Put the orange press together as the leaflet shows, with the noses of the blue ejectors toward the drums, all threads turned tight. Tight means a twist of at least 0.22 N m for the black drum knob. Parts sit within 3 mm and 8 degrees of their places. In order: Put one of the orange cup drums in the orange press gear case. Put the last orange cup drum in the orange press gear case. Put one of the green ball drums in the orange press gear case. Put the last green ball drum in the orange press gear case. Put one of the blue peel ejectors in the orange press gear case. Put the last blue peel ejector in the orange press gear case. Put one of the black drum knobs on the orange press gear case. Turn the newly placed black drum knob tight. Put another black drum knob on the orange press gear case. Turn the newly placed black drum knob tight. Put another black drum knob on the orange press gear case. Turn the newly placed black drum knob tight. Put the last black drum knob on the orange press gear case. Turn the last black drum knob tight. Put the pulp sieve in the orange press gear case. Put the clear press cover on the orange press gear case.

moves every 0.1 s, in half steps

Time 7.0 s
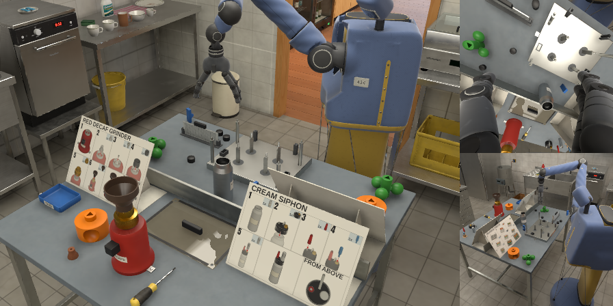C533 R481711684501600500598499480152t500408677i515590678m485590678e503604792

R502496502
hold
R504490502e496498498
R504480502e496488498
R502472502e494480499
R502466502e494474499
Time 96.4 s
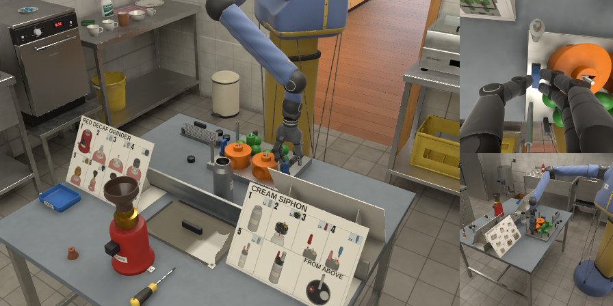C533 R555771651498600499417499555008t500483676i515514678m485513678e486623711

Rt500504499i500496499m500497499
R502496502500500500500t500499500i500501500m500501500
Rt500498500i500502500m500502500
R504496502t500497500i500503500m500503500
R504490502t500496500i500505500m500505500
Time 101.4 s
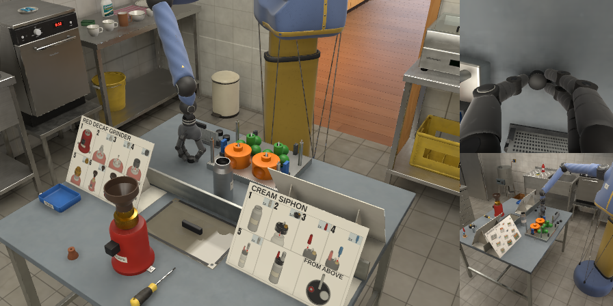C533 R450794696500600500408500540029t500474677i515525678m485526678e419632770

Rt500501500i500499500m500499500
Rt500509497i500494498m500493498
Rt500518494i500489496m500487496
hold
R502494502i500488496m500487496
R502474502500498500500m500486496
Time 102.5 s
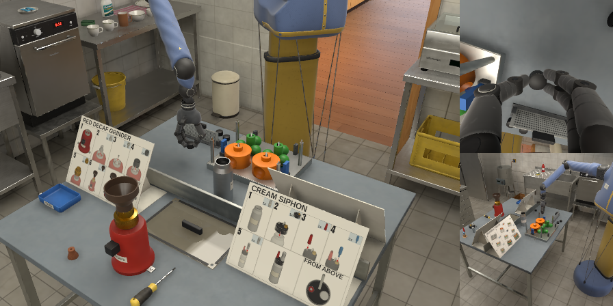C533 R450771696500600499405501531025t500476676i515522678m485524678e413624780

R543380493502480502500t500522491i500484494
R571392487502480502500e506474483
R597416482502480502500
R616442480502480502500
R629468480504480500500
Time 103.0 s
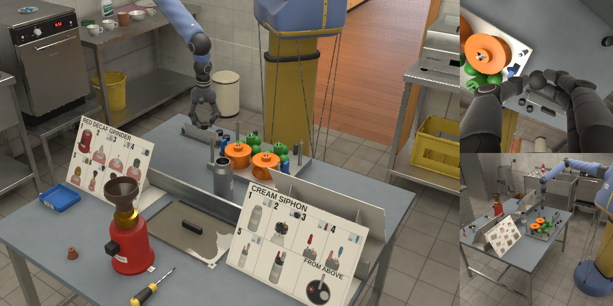C533 R470746692499600499401499512024t500476676i515522678m485524678e414618776

R629486480504480500500e550494411
R624502479502482500500e557498406
R614516480500484500500e558506414
R587534489500484500500
R556544495500488500500
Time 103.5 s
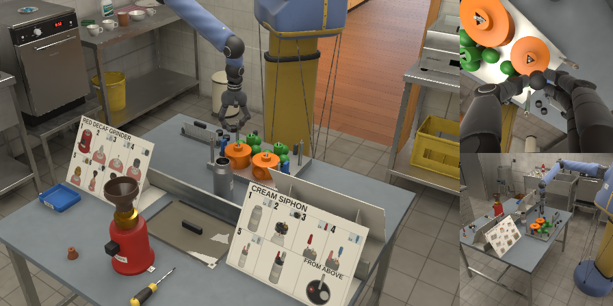C533 R501749687498600500400498496024t500476676i515522678m485524678e429619754

R528542499500492500500
R510528501498496498500
R500514504
hold
hold
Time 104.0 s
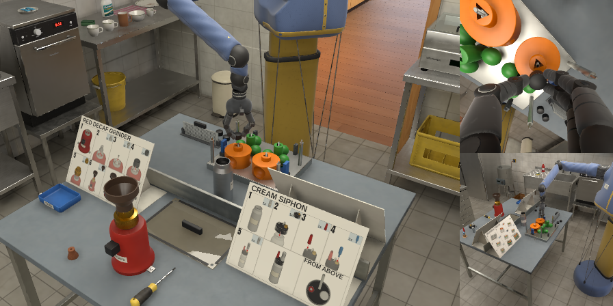C533 R504757686499600500400499492024t500476676i515522678m485524678e432622750

hold
Rm500481493
R504498498
R503500494
R503500492
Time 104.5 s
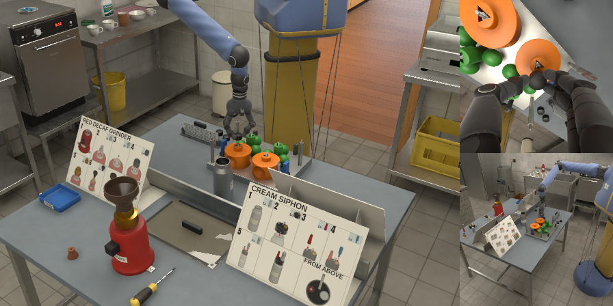C533 R505757685499600500400499492024t500476676i515522678m485524678e432622750

R503500492
R503500492
R501500492
R501502494
R503502494
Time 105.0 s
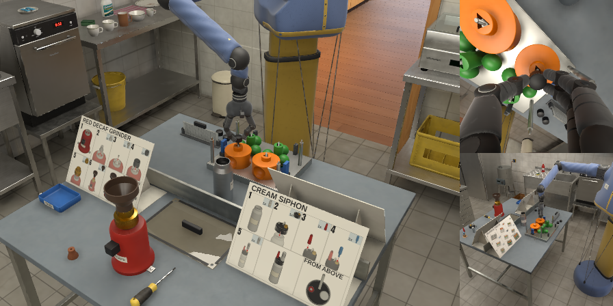C533 R505758682499600500400499492024t500476676i515522678m485524678e434623748

R503500492
R503500492498502500500
R503502496
R502506500
R500506502
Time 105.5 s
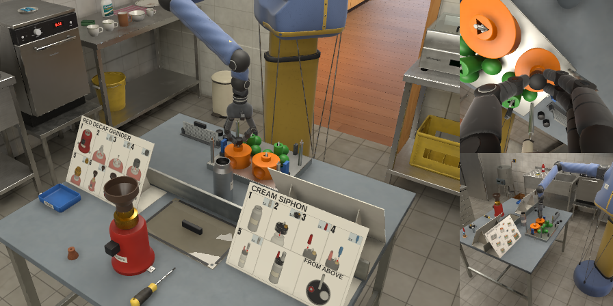C533 R505760680499600499400499493024t500476676i515522678m485524678e435623747

R500508502
R502508502
R502508502
R502508502
R502496502
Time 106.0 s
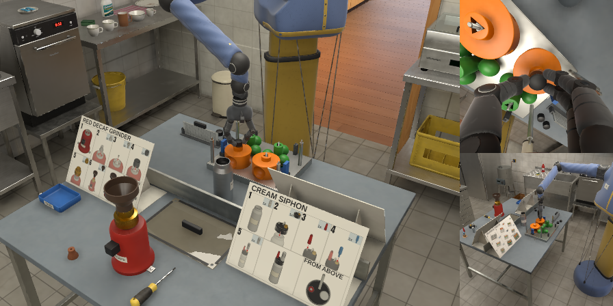C533 R505763680499600499400499493024t500476676i515521677m485524678e435625746

hold
hold
hold
hold
hold
R502496502500540500500
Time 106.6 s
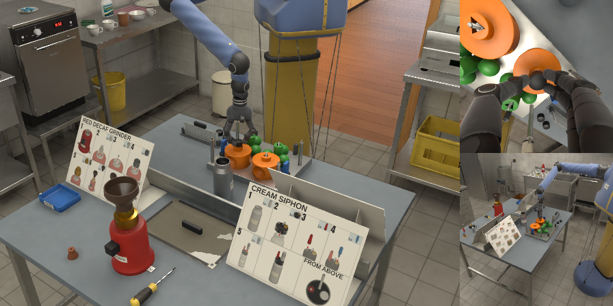C533 R505762680499600499400499493024t500476676i515521677m485524678e435625746

R502496502500580498500t500519493i500486496m500482494
R502496502498594498500
R500496502498596500500t500517494i500488496m500484495e497510504
R500496502498596500500t500516494m500485495
R502496504498596500500t500515494i500489496
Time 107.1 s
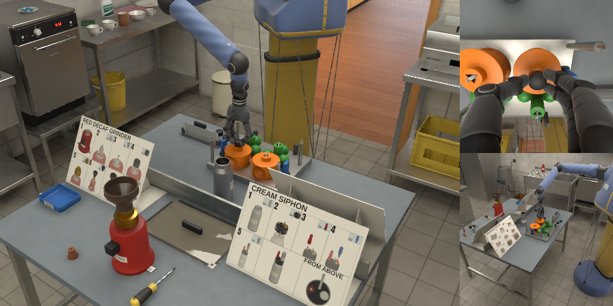C533 R504762680499600499421500562024t500476676i515521678m485524678e434628748

R502496504498596500500m500486495
R502496504498594498500t500515495i500490497e498512504
R502496504498596498500
R502496504498596500500
R505496505498594500500
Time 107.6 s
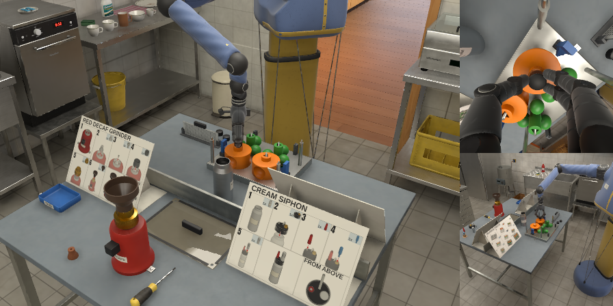C533 R504762680499600499509501600025t500475676i515521678m485524678e433631749

R505498505498594498500e498512504
R504498503498596498500
R504496503498596500500
R504496503498594500500
R506498503498596500500e500512502
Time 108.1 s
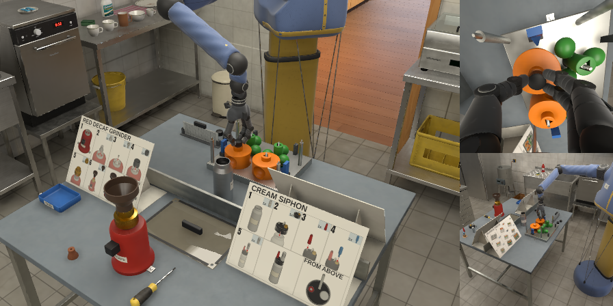C533 R504763681499600499583501555025t500475677i515521677m485524678e432634751

R506496503498596498500i500492497m500488496
R506496503498596498500
R506498503498594500500t500516494e500512502
R506496503498594500500
R506496501498596500500i500492498
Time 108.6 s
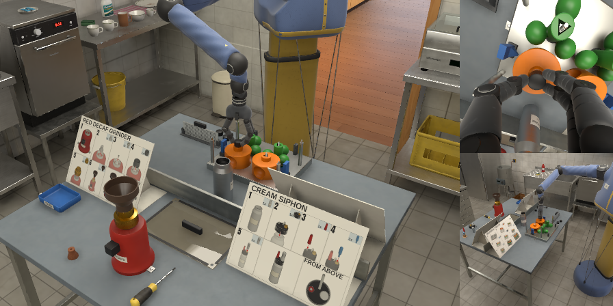C533 R504763681499600499595501469025t500474677i515520677m485523678e432637752

R506496501498596498500e500510502
R506496501498594498500
R506496501498594500500
R506496501498596500500
R506496499498596500500e502510500
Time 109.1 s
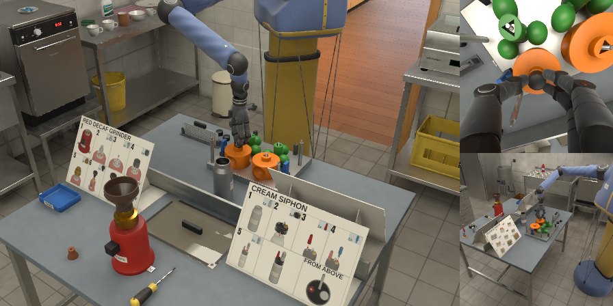C533 R505763681499600499535500406025t500475677i515521677m485524678e432640753

R506496499498596500500
R506496499498596498500
R506496499498584498500
R504496502498548500500
hold
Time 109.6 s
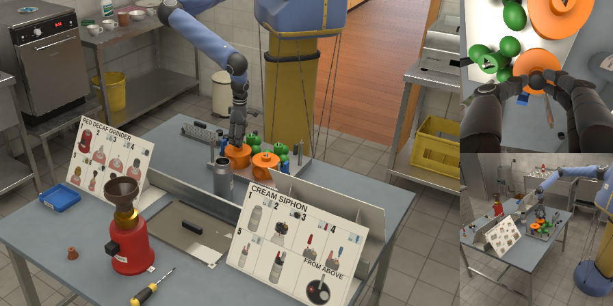C533 R505763681499600499462499408025t500475676i515521678m485524678e432642753

hold
R502496502500500500500
hold
Rt500517494i500491497m500487496
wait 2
Rt500508497i500495499m500493498
R504496502500496500500t500499500i500499500m500499500
R502496500500490500500t500498500i500501500m500501500
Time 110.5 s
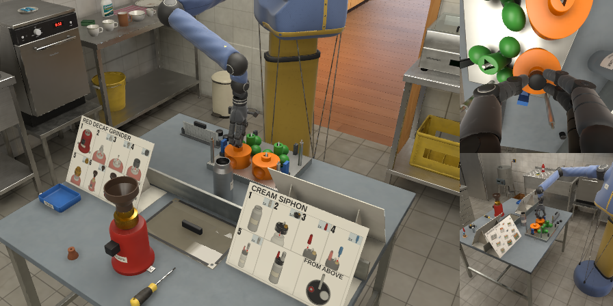C533 R505763681499600499463499407027t500474677i515522678m485525678e432642754

R498498500500478500500t500497500i500503500m500503500
R498498502502450500500t500497500i500504500m500504500
R498496502502422502500t500496500i500507500m500505500
R500496502500408502500m500503500e502490496
R502496504500404500500i500504500
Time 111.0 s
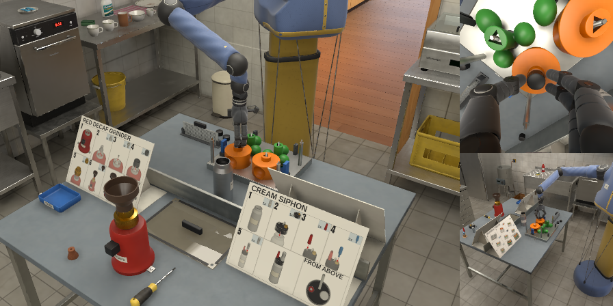C533 R505763681499600499514500401037t500469677i515528678m485530678e432641753

R502496502502402500500i500502500
R500498504502402500500
R502496502502402500500e501486494
R502496502500404500500
R502494502500402500500
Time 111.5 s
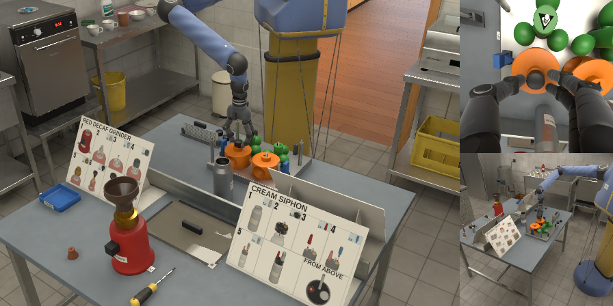C533 R505763681500600499592500460039t500468677i515529678m485530678e432638752

R500496502502402502500
R502496502502402502500
R502498502500402500500e502488496
R502498504500404500500
R502496504502404500500
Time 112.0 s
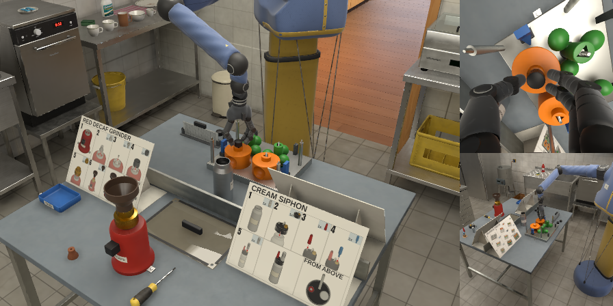C533 R505763681499600499591501541039t500468677i515529678m485530678e433635751

R502496504502404500500
R500496502500402500500e502488496
R500496502500402500500
R502496502500402500500
R502496502500404500500
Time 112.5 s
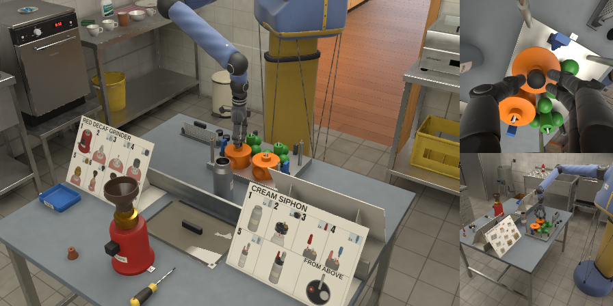C533 R505763681500600499522501598039t500468677i515529678m485530678e433633750

R502496502502402502500e505486491
R502496504502402502500
R502496502500402500500
R502498504500402500500
R502498504502402500500e507490491
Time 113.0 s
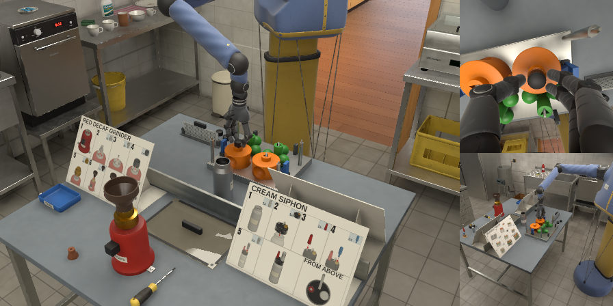C533 R504763681499600499435500576039t500468677i515530678m485530678e433630749

R502496502502404500500
R502494500500404500500
R502496504500402500500
R502496504500402500500e507486491
R500498502502402500500
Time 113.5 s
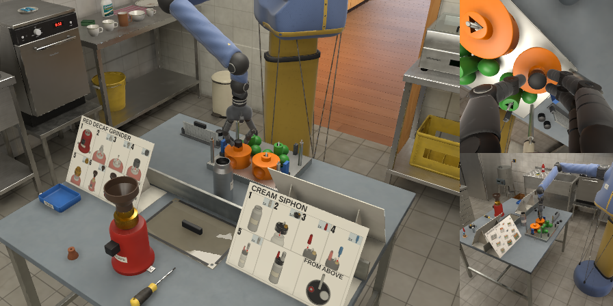C533 R505763681499600499401499485039t500468677i515530678m485530678e434626747

R502496502502410500500
R502496504500444500500
hold
hold
hold
Rt500505500i500495500m500495500
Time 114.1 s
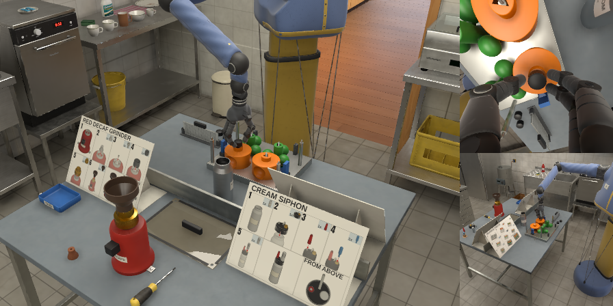C533 R505763681499600499412499453039t500468677i515530678m485530678e435625747

hold
R502496502500502500500t500505500m500495500
Rt500505500i500495500m500495500
Rt500505500i500495500m500495500
R500498502500508500500t500507498i500496499m500494498
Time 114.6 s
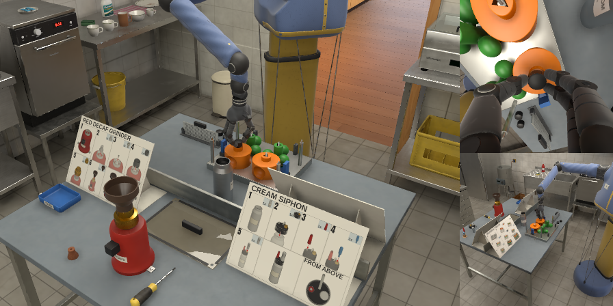C533 R505763681499600499411499453028t500474677i515524678m485525679e435625747

R500498502500542500500t500514495i500492497m500489496
R500498504498576500500t500516493i500490496m500488495
R500496502498592500500t500515494i500491497m500489496e497512504
R500496504498596500500t500517494i500489497m500486496
R502496504500596500500t500518494i500488497
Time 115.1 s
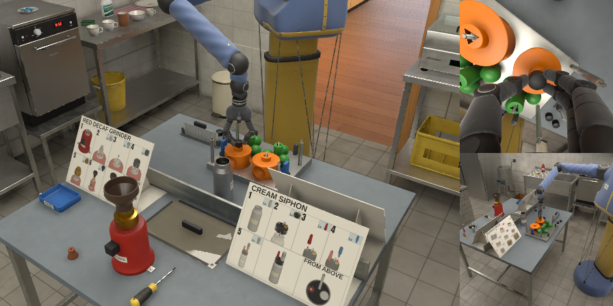C533 R505763681500600499401500517025t500475676i515522677m485523678e434627748

R502496504500596500500i500488496
R502496504498596500500e502512500
R503496506498596500500t500517494i500489496
R503496506498594500500
R505496505500594500500t500516494i500491497m500488496
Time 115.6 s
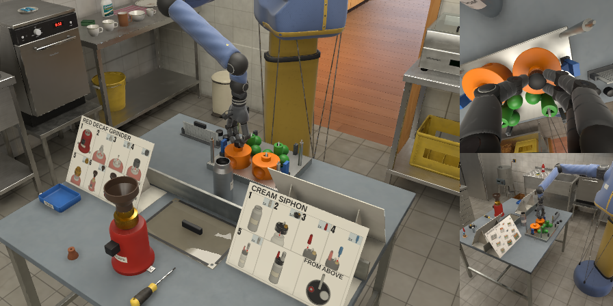C533 R504763680499600499452501588025t500475677i515522678m485523678e433630750

R505496505500596500500m500489496e504510498
R505496505498596500500t500515494
R505496505498596500500t500515495
R504496503498594500500
R506496503500594500500t500517494
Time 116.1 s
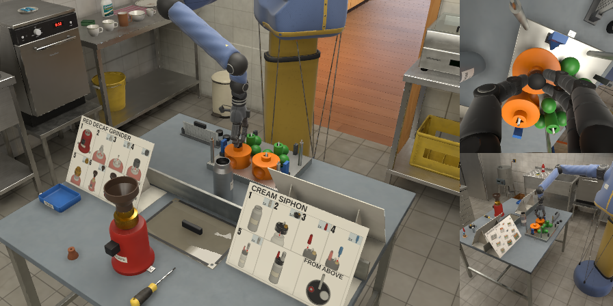C533 R504763681499600499539501592025t500474677i515521677m485522678e433633751

R506496503500596500500e502512500
R506496501498594500500
R506496501498594500500
R506496501498594498500e500510502
R506496501498594498500
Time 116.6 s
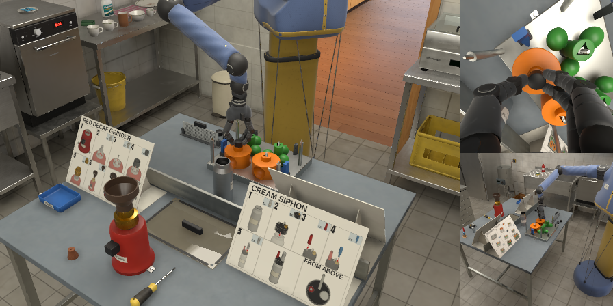C533 R504763681499600500596501527025t500474677i515521677m485522678e432636751

R506496501498594500500
R506496499498596500500
R506496499498596500500e502510500
R504496500498596500500
R504496500498594500500
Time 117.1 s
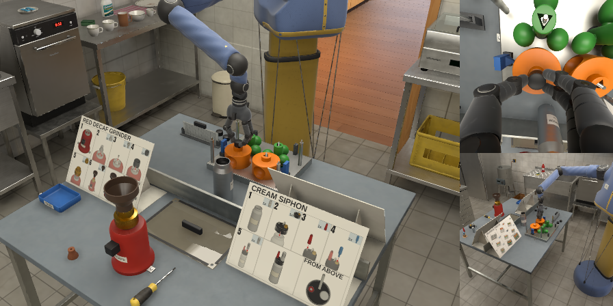C533 R504763681499600500586501449025t500474677i515521677m485522678e432639752

R504496500498594500500e500510502
R504496500498594498500
R504496500498596500500
R502496500498596500500e500510502
R502496500498596500500
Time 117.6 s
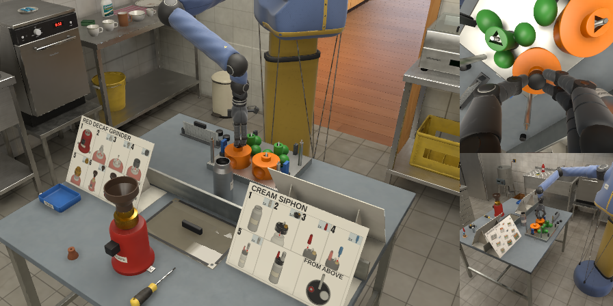C533 R504763681499600500505500400025t500474677i515521677m485523678e432642753

R502496500498594500500
R502496500498562500500
R502496502498524500500
hold
hold
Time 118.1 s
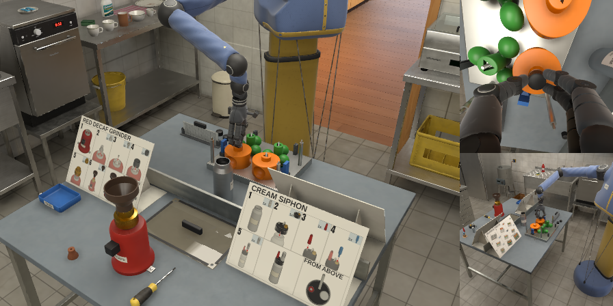C533 R505763681499600500459499409025t500475677i515521677m485523678e432643754

Rt500513496i500495499m500492498
Rt500511496m500493498
Rt500505498i500498499m500497499
Rt500499500i500500499m500500499
R500496502500494500500t500498500i500501500m500502500
R500496502500484500500t500497500i500503500m500503500
R500496502500456500500t500497500i500504500m500504500e502492496
R500496502500426500500t500496500i500506500m500505500
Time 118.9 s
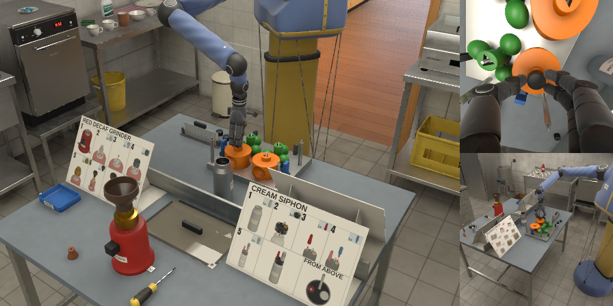C533 R504763681499600499475499403032t500470677i515524678m485526678e432642754

R502496504500410500500
R502498504502408500500t500499499
R502496502502406502500i500502500e503490494
R502496502500406502500t500501500
R502496502500406500500
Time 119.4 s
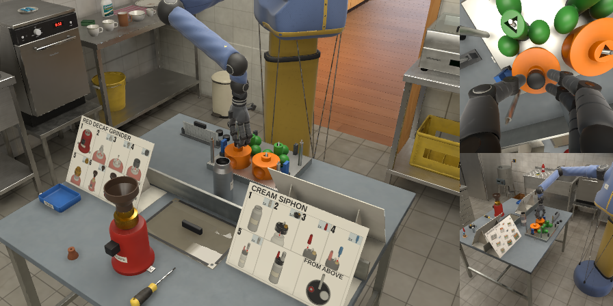C533 R504763681499600499550500414039t500468676i515529678m485530678e432640753

R500498504502406500500e502492496
R500496504502406500500
R502496502500408500500
R502498502500406500500
R502496502500406502500e503488494
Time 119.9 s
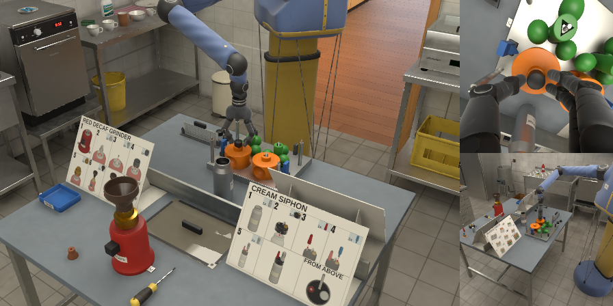C533 R504763681500600499600500494038t500469677i515530678m485530678e432638752

R502496502502408502500
R502496502502408500500
R500498504502406500500
R500496504500404500500e502488496
R502496504500402500500
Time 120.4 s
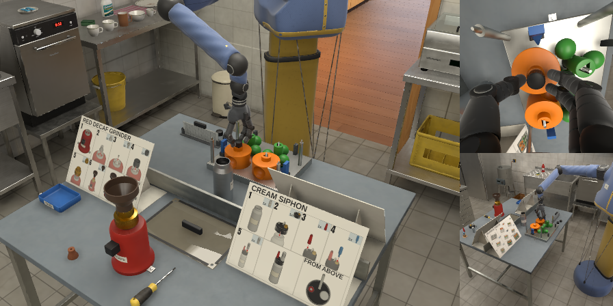C533 R504763681499600500568501574038t500469677i515530678m485530678e433634751

R502496502500402500500
R500498504502402502500
R500496502502402502500e503486494
R502496502500402500500
R504496502500402500500
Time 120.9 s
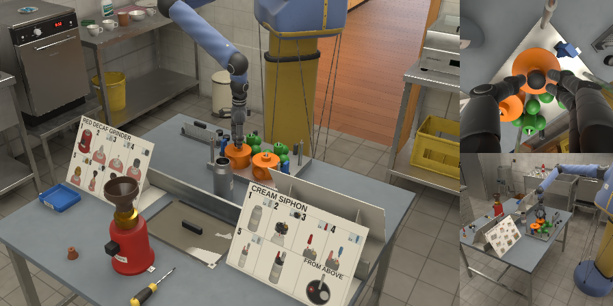C533 R504763681499600499482500598038t500469677i515530678m485530678e433631750

R502498504502402500500
R502496502502402500500e503486494
R502496502500404500500
R502496502500402500500
R502496504502402500500
